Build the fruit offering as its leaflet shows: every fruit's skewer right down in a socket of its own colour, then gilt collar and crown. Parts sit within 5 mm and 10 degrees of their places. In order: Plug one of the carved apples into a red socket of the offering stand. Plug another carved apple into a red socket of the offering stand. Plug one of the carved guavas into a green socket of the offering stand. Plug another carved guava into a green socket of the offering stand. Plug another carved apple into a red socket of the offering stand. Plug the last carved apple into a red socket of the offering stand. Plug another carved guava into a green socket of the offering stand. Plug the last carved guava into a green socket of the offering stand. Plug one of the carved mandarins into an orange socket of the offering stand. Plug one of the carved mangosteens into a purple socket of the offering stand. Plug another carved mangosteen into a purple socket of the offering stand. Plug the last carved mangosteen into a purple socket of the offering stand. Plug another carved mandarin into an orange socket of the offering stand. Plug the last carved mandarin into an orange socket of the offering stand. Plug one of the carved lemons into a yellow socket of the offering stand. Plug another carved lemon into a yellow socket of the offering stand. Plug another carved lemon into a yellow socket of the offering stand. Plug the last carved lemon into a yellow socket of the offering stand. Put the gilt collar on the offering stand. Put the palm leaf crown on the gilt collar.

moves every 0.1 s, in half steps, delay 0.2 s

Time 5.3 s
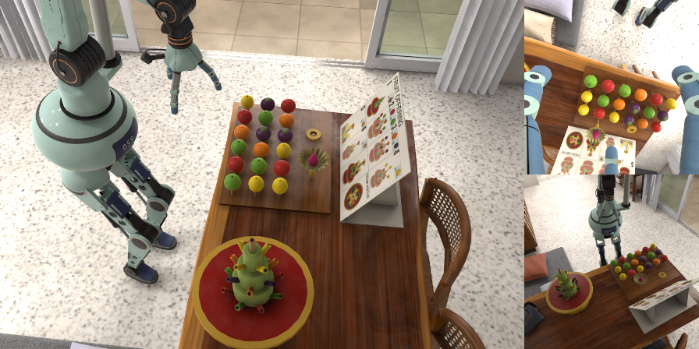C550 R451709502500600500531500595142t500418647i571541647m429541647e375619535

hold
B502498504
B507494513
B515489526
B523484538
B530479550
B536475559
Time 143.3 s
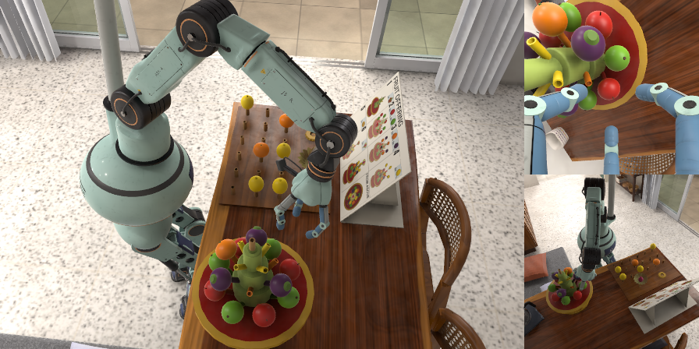C550 R522733418476594477589531533064t500460646i535520646m465520646e468634476

R489522625498508480500
R487522624498508480500
R486524625497508482500
R486528622498508483500
R485530624499506482500
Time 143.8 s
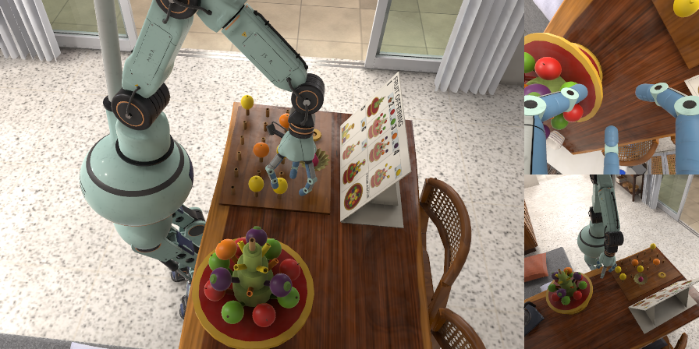C550 R519738452491596474596515524064t500460646i535520646m465520646e456626491

R485530624499506482500
R486532622499508482500
R487534624501508483500
R489534622501506483500
R491536622499506482500
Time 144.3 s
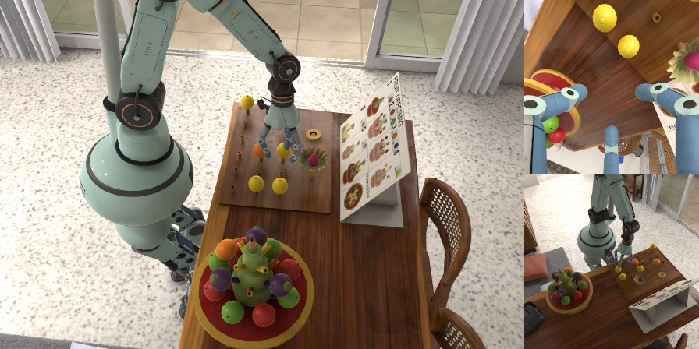C550 R514746485506596471599499517064t500460646i535520646m465520646e450624500

R491536622499508482500
R494538621501508483500
R497540621501506483500
R499540622501506483500
R502542625501506480500
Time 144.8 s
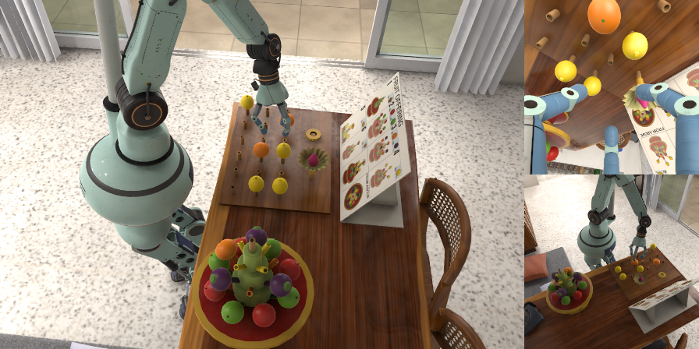C550 R511756518519593469598483510064t500460646i535520646m465520646e455628513

R506542623502508478500
R510542618501506480500
R511544614501506483500
R513538593501504486500
R511530568502502488500
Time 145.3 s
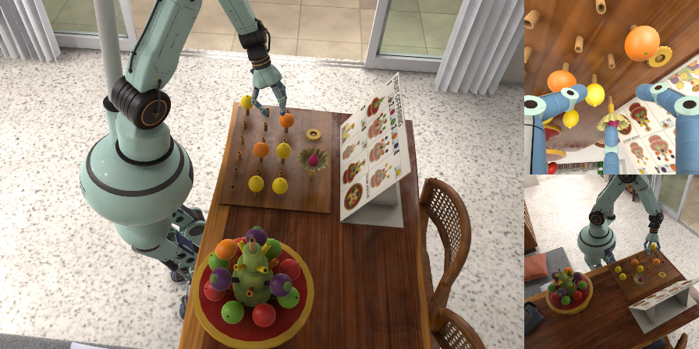C550 R511767550533588466594466504064t500460646i535520646m465520646e462640536

R509520533
R507514511
hold
R503502500
hold
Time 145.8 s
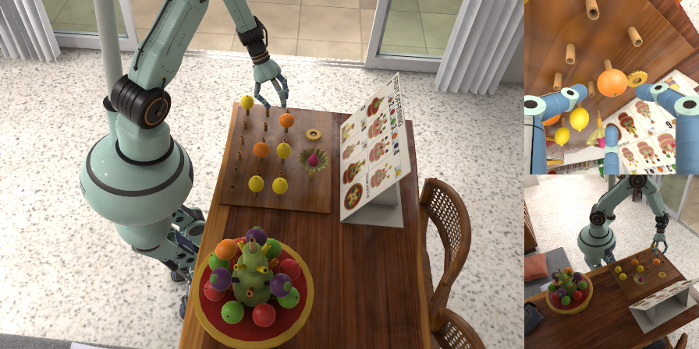C550 R514773562538586466592460502064t500460646i535520646m465520646e464646543

hold
R505512494
R512526489
R517540485
R521544484
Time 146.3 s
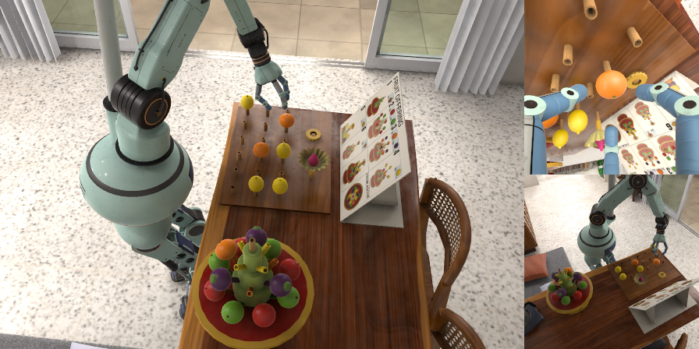C550 R515776561538586466592460502064t500460646i535520646m465520646e466648544

R519542482
R517538483
R513528487
R509520492
R505510497
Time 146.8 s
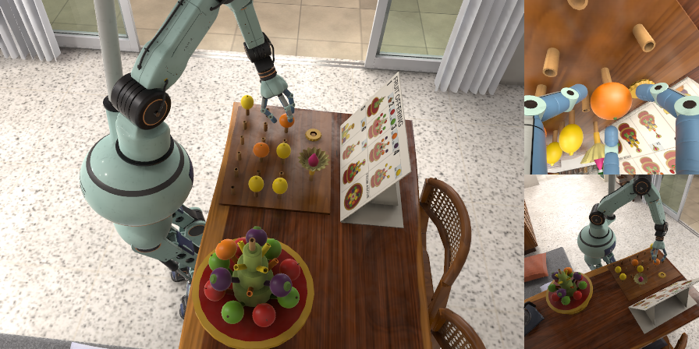C550 R520786557538586466592460502064t500460646i535520646m465520646e472655546

hold
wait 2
Rt500511500i490495500m510495500
Rt500504499i495497499m505497499
Rt500503500i497499500m503498500
Rt500504500i497498500m504498500
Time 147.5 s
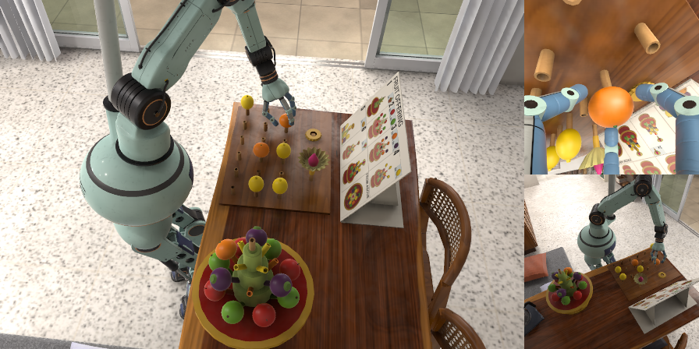C550 R520788556538586467592460502055t500465646i531518646m469518647e473655546

Rt500503501
Rt500504501i497498501
Rt500502499i497498499m504498499
Rt500509497i488493496m512493496
Rt500516494i480488491m520488491
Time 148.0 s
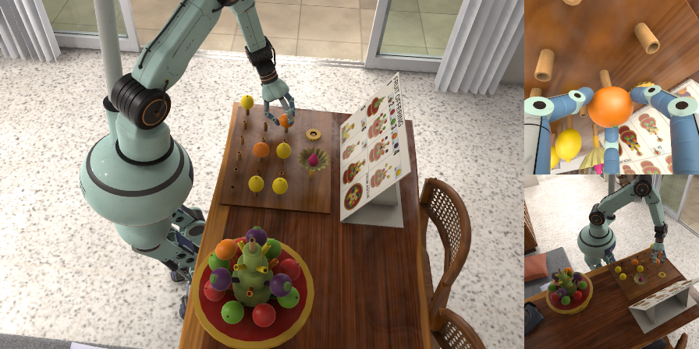C550 R520788556538586467592460502048t500468647i528516647m473516647e473655546

Rt500517493i479488490m521488490
R498492499
R498476499t500516494
R498458499
R498440499
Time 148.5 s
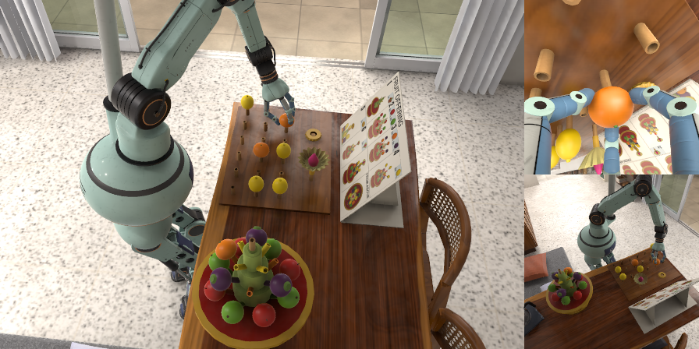C550 R520786556538586467592460502044t500470646i527516646m475515646e472654545

R501432483500500500500
R504434460503500500500
R509432435506500499500
R511426414507498498500
R512422399507498498500
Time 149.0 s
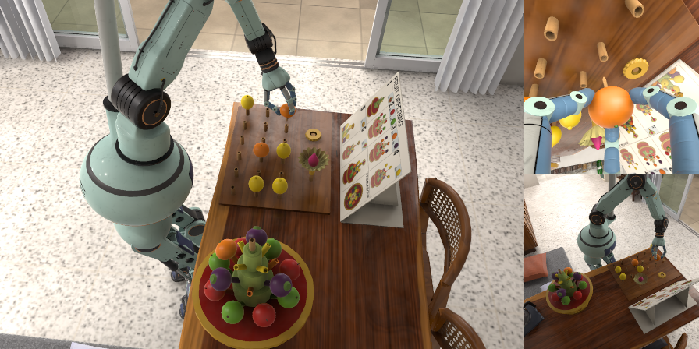C550 R521770551539587469592460502044t500470646i527516646m475515646e466640533

R510424395508498499500
R512426394511498499500
R512428394510498498500
R511428391510498498500
R510430392510498498500
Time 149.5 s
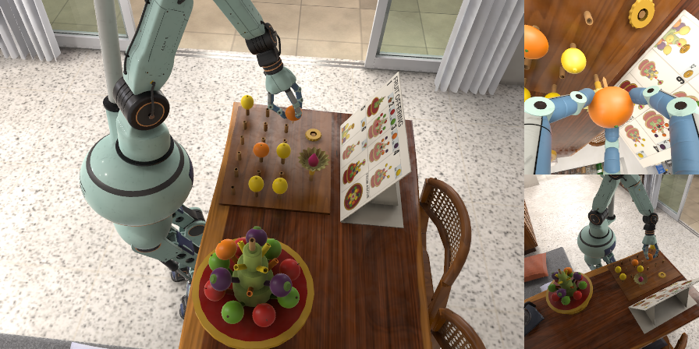C550 R525750524541589478591458500044t500470646i527516646m475515646e450625508

R510432392510496498500m519487491
R510432389510496498500
R510434389508496499500
R508438388508496499500
R508442385510496498500
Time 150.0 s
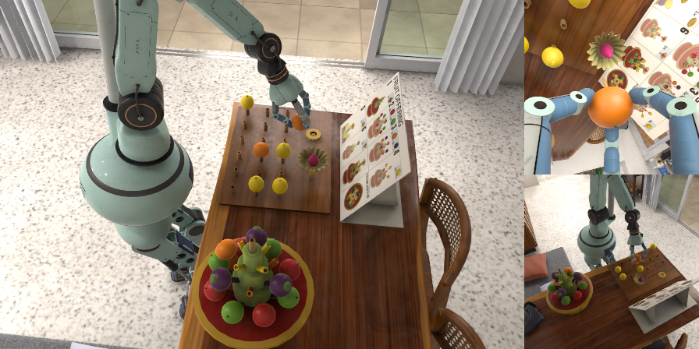C550 R528731494544589489590456498044t500470646i527516646m475515646e432620498

R505444383510498498500
R502448380510496498500
R499452381510496498500
R497456379510496498500
R493464378511496499500
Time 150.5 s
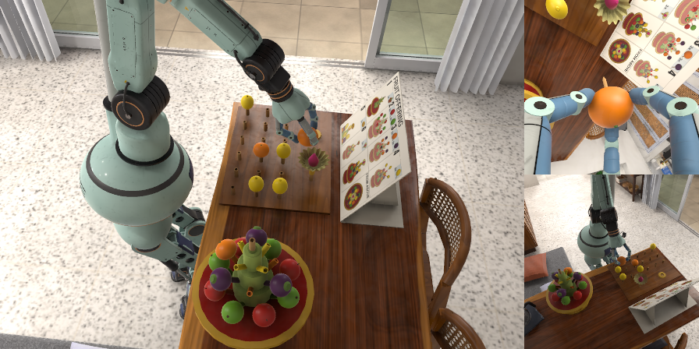C550 R530715462546589500589454496044t500470646i527516646m475515646e432620497

R488468375513496497500
R483474375511498496500
R478482374511498496500
R473490375513496497500
R467500375513496497500
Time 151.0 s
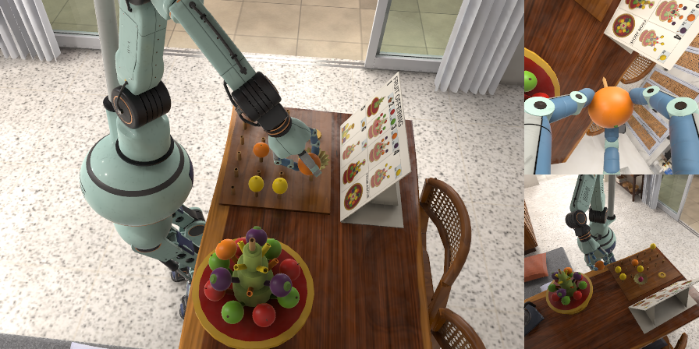C550 R527706429548587512588452494044t500470646i527516646m475515646e444623481

R464508376513496497500
R459516379513496497500
R454524383513498497500
R448532386514498496500
R444540391514496496500
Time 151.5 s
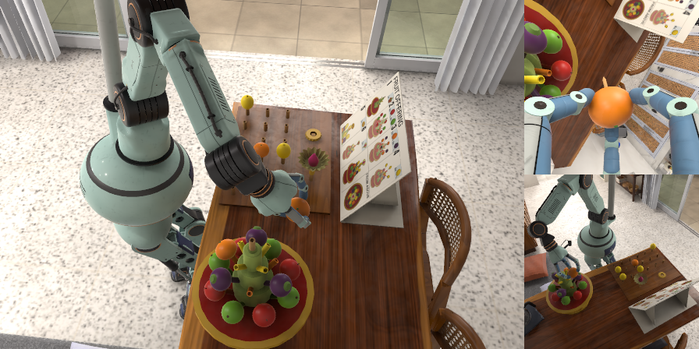C550 R518707396550583525587451491044t500470646i527516646m475515646e450634453

R441550395514496496500
R440558402514496496500
R440570415512498494500
R440582431511498496500
R452580458508498496500
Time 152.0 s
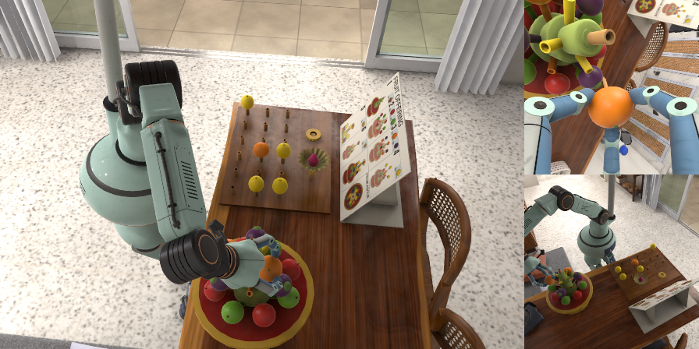C550 R502720367551577538585449488044t500470646i527516646m475515646e447656424

R472568493
R490546512
R499524514
R501508508
R500502503502500501500
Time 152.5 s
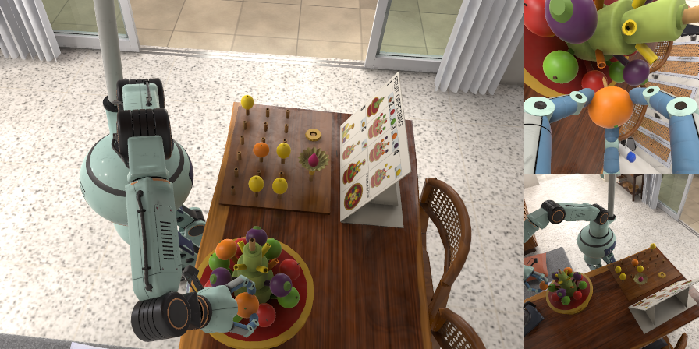C550 R494737362553574542584448486044t500470646i527516646m475515646e444665417

hold
R500500500
hold
R500504503503500500500i480487491
R502510510507500501500
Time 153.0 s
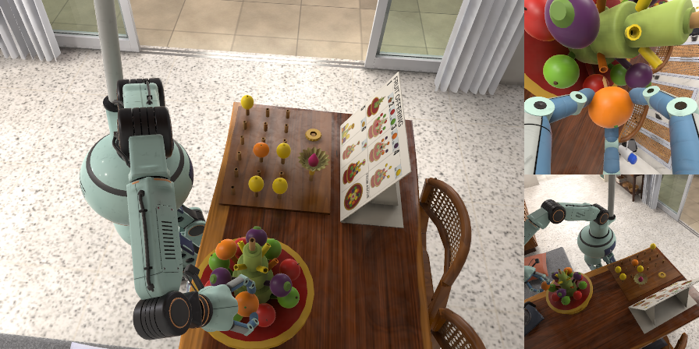C550 R494738362552574543584448486044t500470646i527516646m475515646e444665417

R503516515508500499500
R503520518
R502520520
R502518520
R502516517
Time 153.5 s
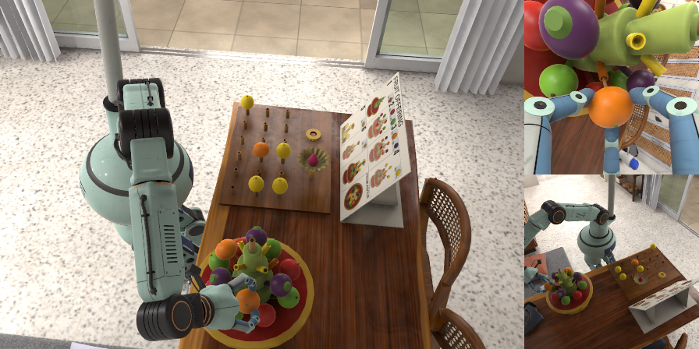C550 R494742366553572546584449483044t500470646i527515646m475515646e445665417

R501514511
R501510508
R501506506
hold
hold
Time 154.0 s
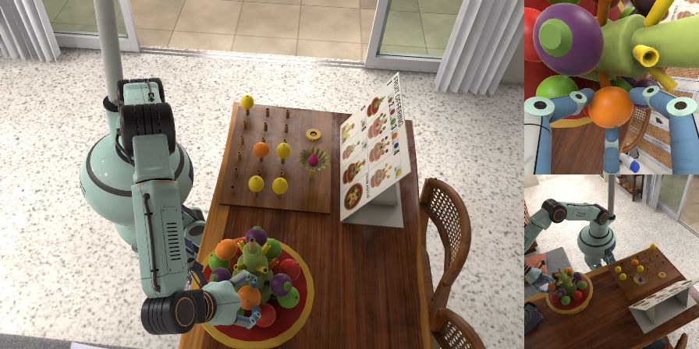C550 R495745370553572546584449483044t500470646i527515646m475515646e446663418

R500502503t500512496i485490494m514491494
Rt500504499i495497499m505497499
Rt500499500i501500500m499500500
Rt500497500i503501500m498501500
Rt500495500i504502500m496502500
Rt500491500i507504500m493504500
Rt500493500i505503500m493504500
Rm495503500
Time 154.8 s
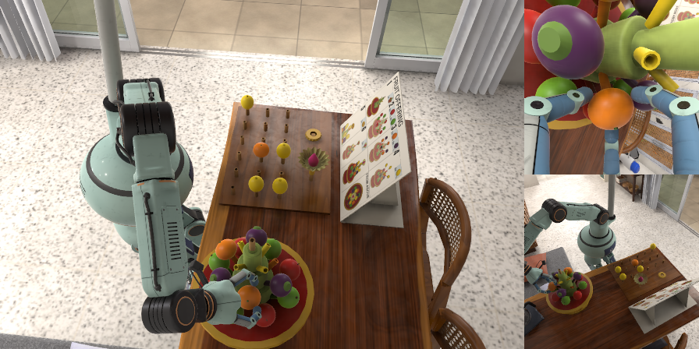C550 R495745370553572546584449483055t500464646i531518646m470517646e446663418

R498498499m498501500
R491488492
R481474485
R469450475
R460428473499500502500
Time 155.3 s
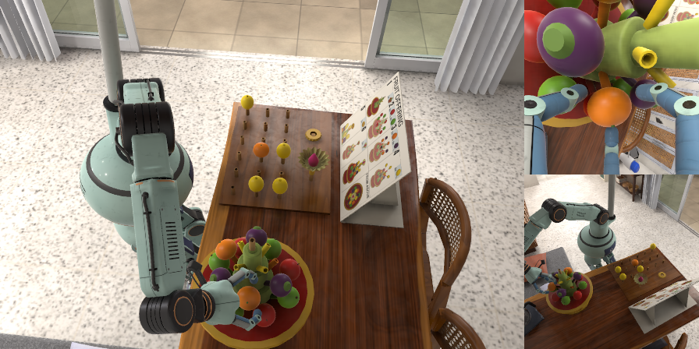C550 R493743368553572546584449483064t500460646i534520646m465520646e444663418

R470410496496502505500
R490404528492504507500
R515412564488504511500
R533426589486506514500
R544446605486506514500
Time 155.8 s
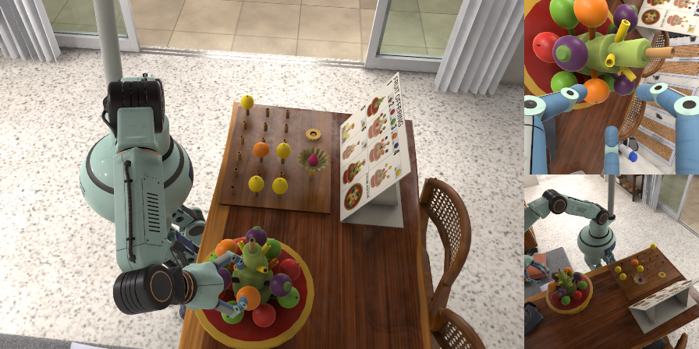C550 R488720371550577540586452484064t500460646i534520646m465520646e442648429

R549460612484508513500
R550474616484508513500
R551484618484506513500
R548496619487506513500
R545504619488506511500
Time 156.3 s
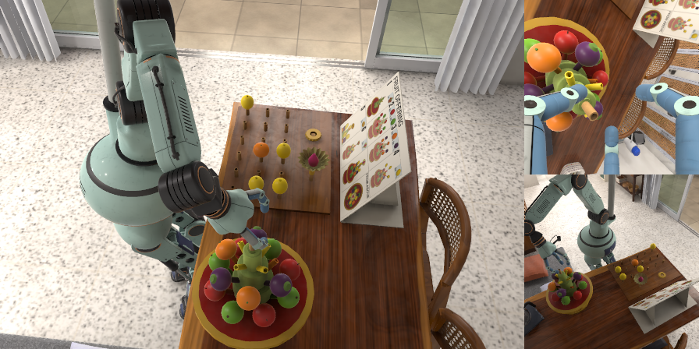C550 R500711401542587524591461484064t500460646i534520646m465520646e444627463

R542514619487508510500
R538522618487508510500
R532530619487506510500
R528536618487506510500
R522542619487506510500
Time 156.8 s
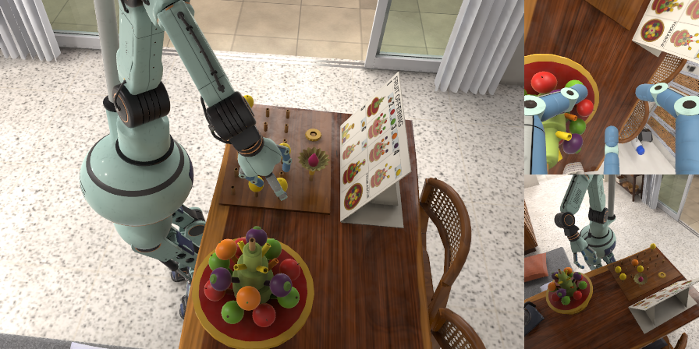C550 R511716434534593509593468482064t500460646i534520646m465520646e438621489

R516546616487506510500
R512552615488508508500
R508558614488508508500
R501562609487506507500
R497564608487506507500
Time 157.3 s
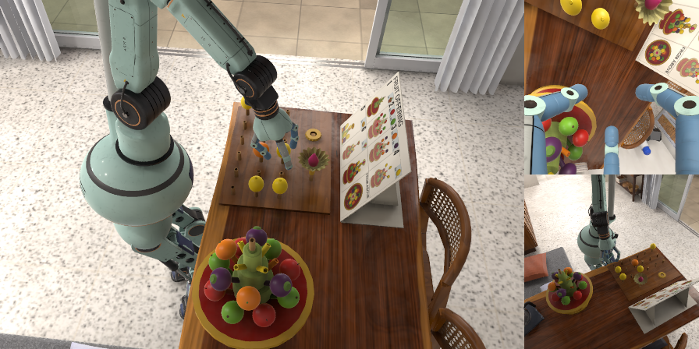C550 R514729465526596494594473480064t500460646i534520646m465520646e432620497

R490566608488508508500
R487570608488508508500
R481574606488508508500
R477574602488508508500
R472576601487508507500
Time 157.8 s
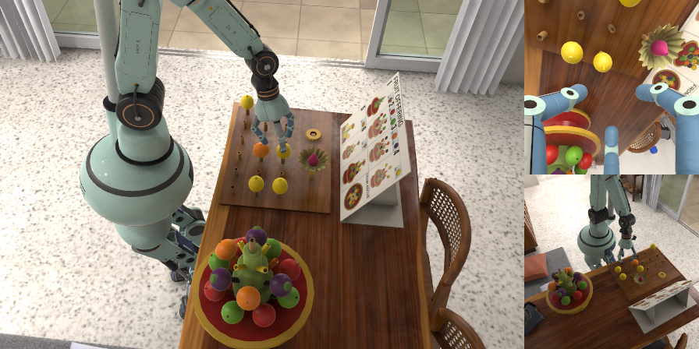C550 R511748494518596479595477478064t500460646i534520646m465520646e442622500

R471576600485510509500
R466576596487510507500
R464572589488508506500
R469560570491506505500
R475548550493504505500
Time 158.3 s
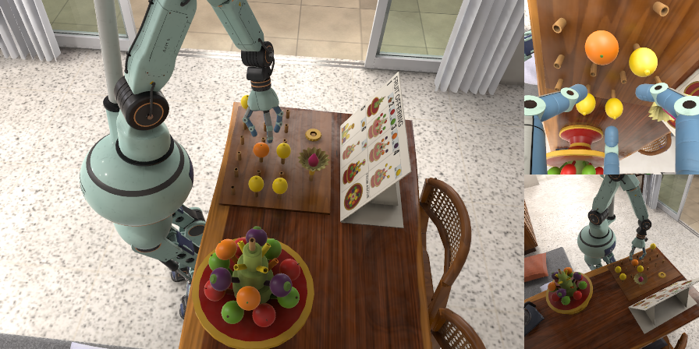C550 R501767520510593465594480474064t500460646i534520646m465520646e462632518

R485532524
R496516505
R500506497
hold
hold
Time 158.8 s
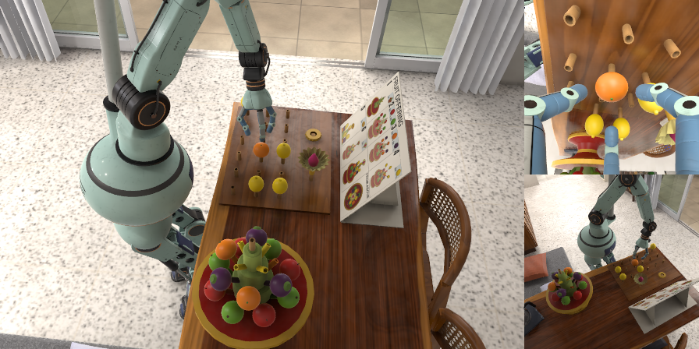C550 R498775527508592462594481473064t500460646i534520646m465520646e466638526

R501516493
R503532484
R505544481
R505548481
R503540484
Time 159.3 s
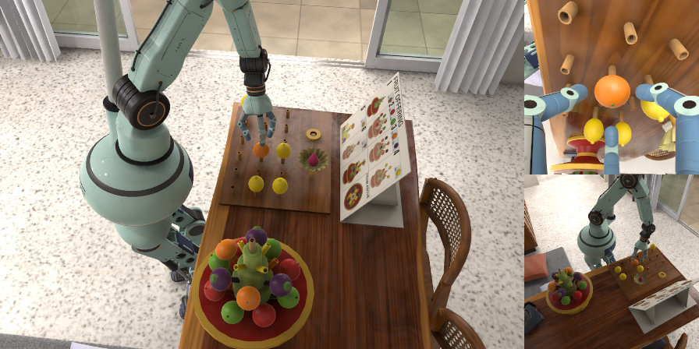C550 R498781524508592462594481473064t500460646i534520646m465520646e471641528

R502528488
R501514493
hold
hold
hold
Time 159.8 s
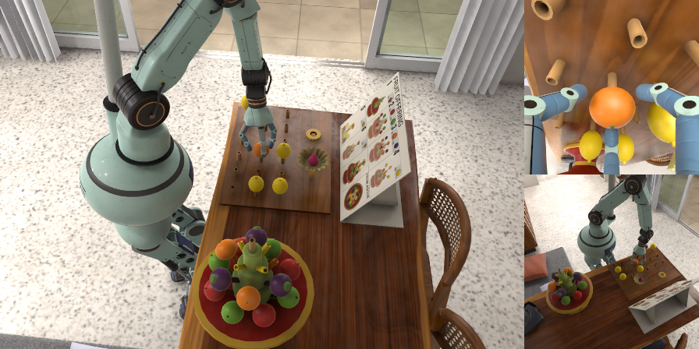C550 R499788521508592462594481473064t500460646i534520646m465520646e476646529

Rt500511500i491494500m510494500
Rt500503500i495497499m505497499
Rt500502500i497498500m503498500
Rt500504500i496498500m504498500
Rt500504501i497499501m503498501
Ri497498501
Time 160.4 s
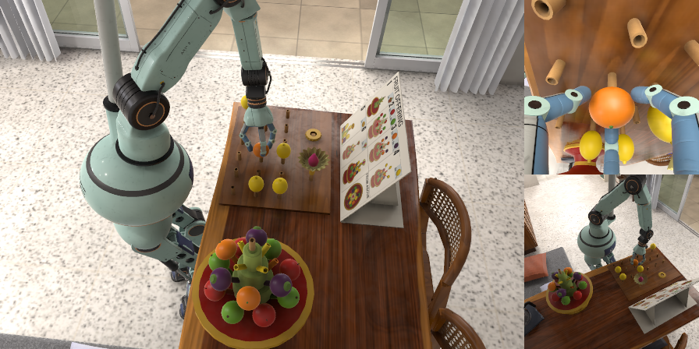C550 R499788521508592462594481473052t500465646i529517646m471517646e476646529

Rt500502499i496498499m504498499
Rt500509496i488493495m513493495
Rt500515494i480489491m520488491
Rt500517494i479488490m522488490
R502492501
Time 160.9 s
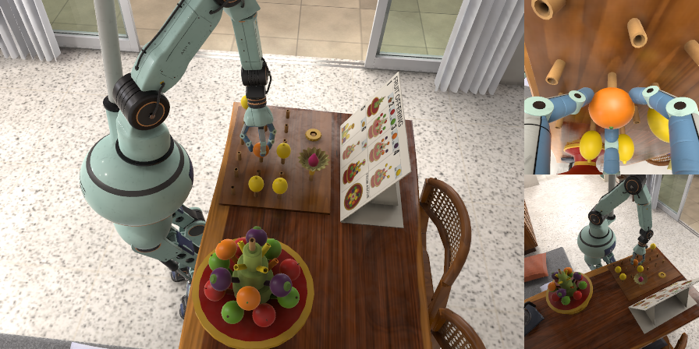C550 R499788521508592462594481473045t500469646i526515646m473515646e476646529

R502478501
R499460502t500515494
R499446502
R502444491500500503500
R503454471498498506500
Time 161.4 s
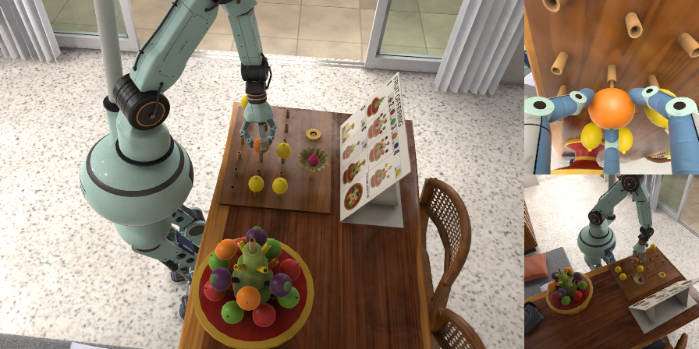C550 R499780521508592462594481473044t500470646i526515646m474515646e470640526

R507460447495498509500
R512458422493496515500
R517452403491494518500
R522450394489494520500
R523452390491494521500
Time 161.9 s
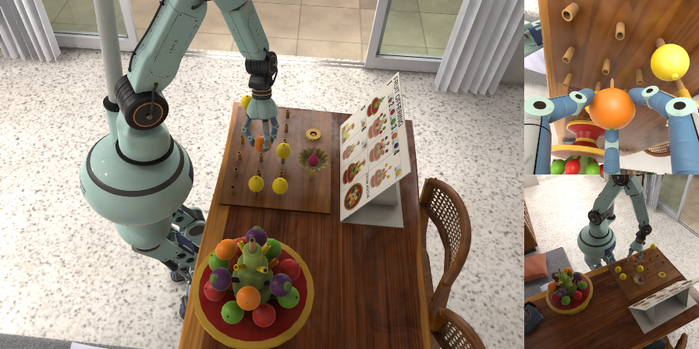C550 R501767505500591458597490477044t500470646i526515646m474515646e465633514

R522454387491494521500
R525454386489494520500
R525456386489494520500
R525458386491496518500
R526460385491496518500
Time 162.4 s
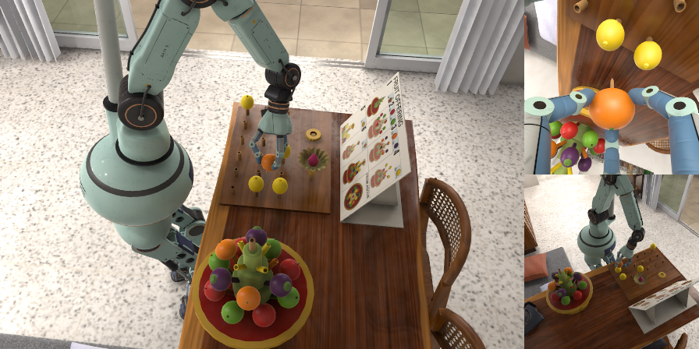C550 R508755475486586452598507483044t500470645i526515646m474515646e465630501

R526462385491494518500
R528464383491494521500
R528468383491494521500
R528470383492494519500
R527472381491494521500t500514495i480490491m521487490
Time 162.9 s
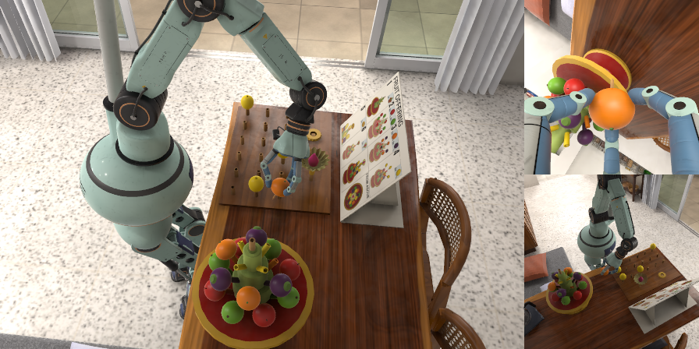C550 R515745444473580446596523486044t500470645i526515646m474515646e471634490

R525474381490494522500
R523478382490494522500
R519484387492496522500
R514492406492496519500
R507498434494496513500
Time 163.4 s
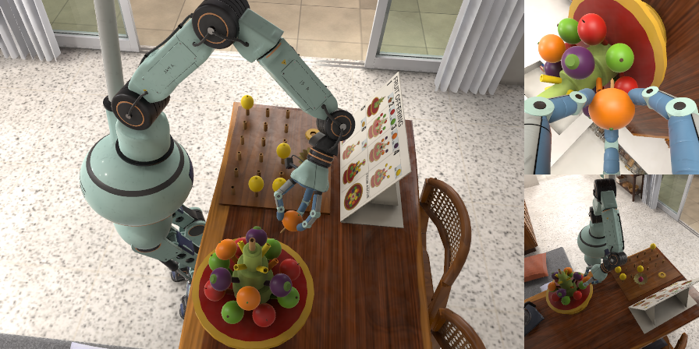C550 R521738412460570440590542489044t500470646i526515645m473515646e481643477

R500502462497498507500
R497504482
R497506495
hold
hold
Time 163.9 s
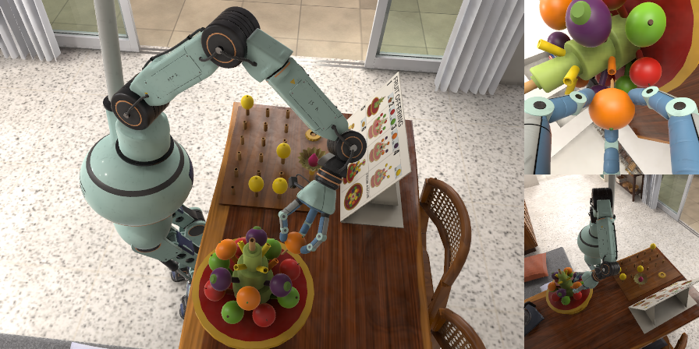C550 R521738402457565438587547489044t500470646i525515645m473515646e484648472

R500500500
hold
R494504498497498500500
R488512496492494501500
R484518495492494501500
R482520493497496500500
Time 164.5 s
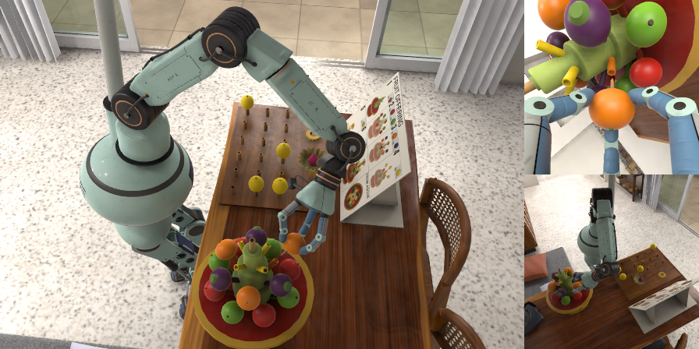C550 R520739401457564436587547489044t500470646i525515645m473515646e484647473

R481520492
R481520492
R485516493
R491512495
R493508497
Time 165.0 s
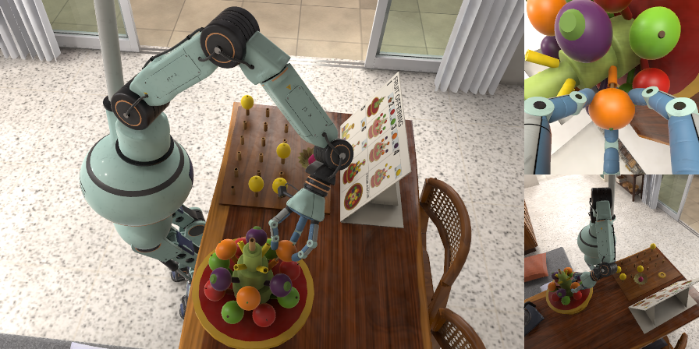C550 R515744399459563434588547490044t500470646i525515645m473515646e483647471

R494506498
R496504499
hold
hold
Rt500507498i490494497m512494496
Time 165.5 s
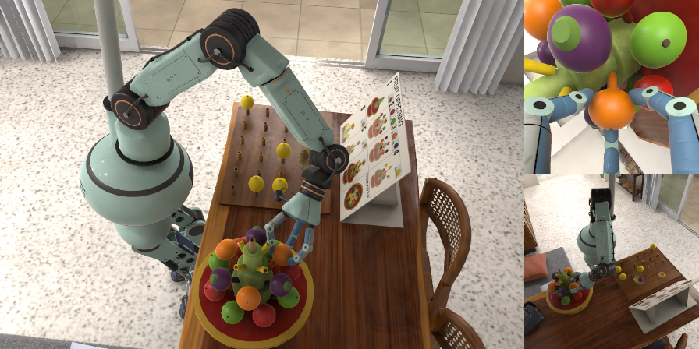C550 R514746399459563434588547490044t500470646i525515645m473515646e483647471

Rt500501500i499500500m501500500
Rt500498500i502501500m498501500
Rt500496500i503502500m497502500
Rt500492500i507504500m494503500
Rt500492500i507504500m494504500
Rm496503500
Ri503501500
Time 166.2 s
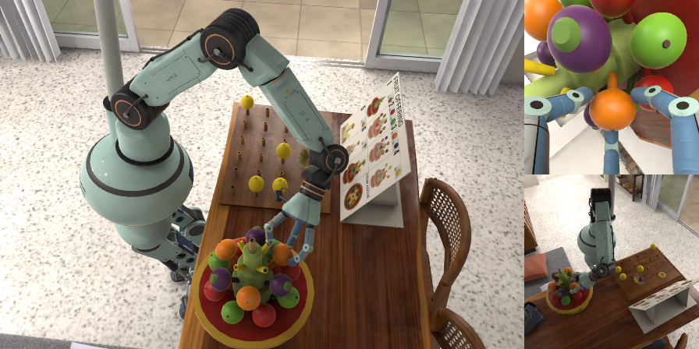C550 R514746398459563434588547490056t500464646i530518646m468518646e483648471

R503496505t500500501i501500501
R509486515t500500501
R514478524
R518476532
R516484547501502496500
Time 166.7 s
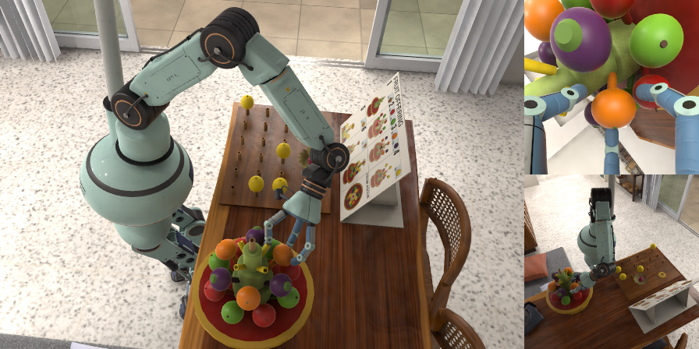C550 R515744401459563434588547490064t500460647i535520647m466520646e483646473

R511496568503502490500
R507504590504502485500
R504512609508504478500
R503518621509506474500
R500522621510508472500
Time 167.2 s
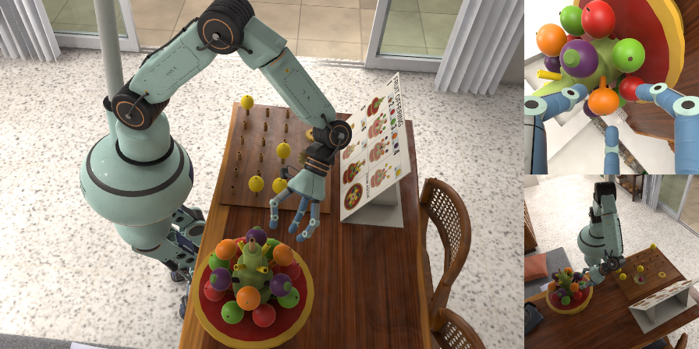C550 R518742419464568436591539490064t500460647i534520647m466520646e479641483

R497526621511508473500
R497530621511508473500
R495532620511506473500
R495536620512506476500
R494538619513508477500
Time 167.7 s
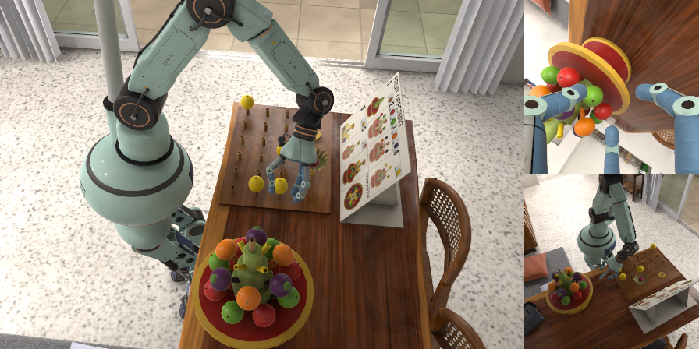C550 R518749452479580444598516486064t500460647i534520647m466520646e472634495

R494540619513508477500
R495540617512506479500
R497542618511506480500
R498542620511506480500
R500542618512506482500
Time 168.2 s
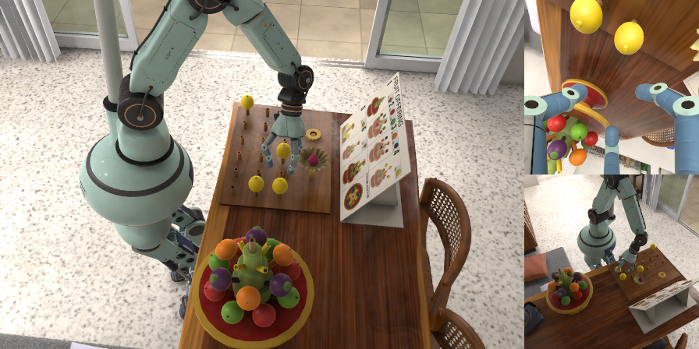C550 R516760484493588452598497481064t500460647i534520647m466520646e470634507

R501540617512506482500
R501540617511506483500
R501536601510504488500
R501532578506504492500
R502524548505502494500
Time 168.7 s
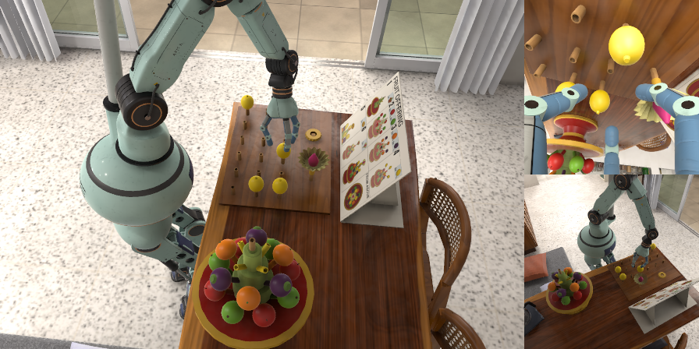C550 R516770516505591459595483475064t500460647i534520647m466520646e472639520

R502516520
R502510504
R501504498
hold
hold
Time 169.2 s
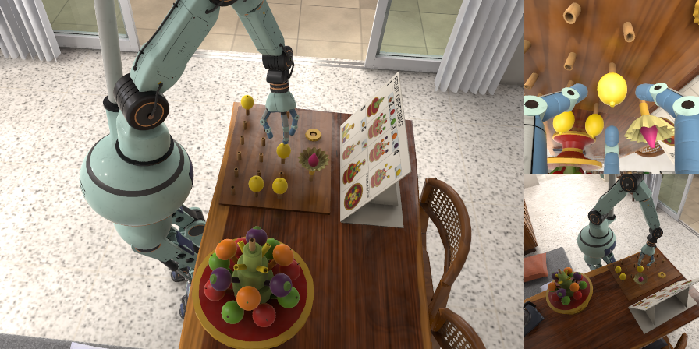C550 R516775524508592462594481473064t500460647i534520647m466520646e474642524

hold
R502514494
R503528487
R503540484
R504542483
